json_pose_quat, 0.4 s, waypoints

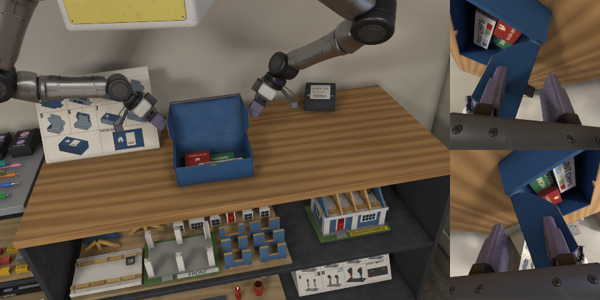R 266 -207 173, -12 56 -82, -98 3 17, 45. L 178 94 173, 20 -54 -82, 81 56 -17, 45. Base. Camera -866 -370 824, 79 19 -58, 18 -98 -9
{"right": {"position": [0.266, -0.207, 0.173], "rotation": [0.150, -0.645, 0.703, 0.259], "gripper": 0.045}, "left": {"position": [0.178, 0.094, 0.173], "rotation": [0.219, 0.424, 0.854, -0.206], "gripper": 0.045}, "base": [0.000, 0.000, 0.000]}

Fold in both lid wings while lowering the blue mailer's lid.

{"right": {"position": [0.271, -0.183, 0.178], "rotation": [0.175, -0.739, 0.604, 0.242]}, "left": {"position": [0.195, 0.077, 0.179], "rotation": [0.237, 0.543, 0.784, -0.185]}}
